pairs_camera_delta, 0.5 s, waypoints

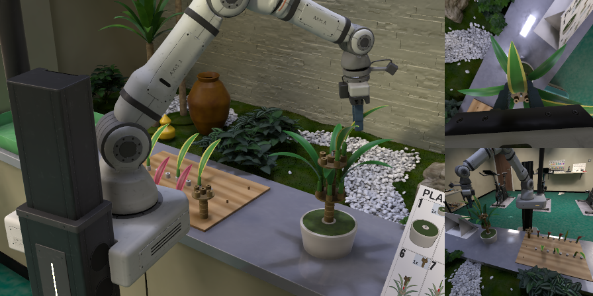R 353 -65 1640, 11 91 40, -6 41 -91, 29. Base. Camera 999, -2 -91 -41

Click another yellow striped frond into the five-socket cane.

position x=-1 y=+12 z=+6 grip=-29 | base forward=+0 left=+0 turn_left=+0.0
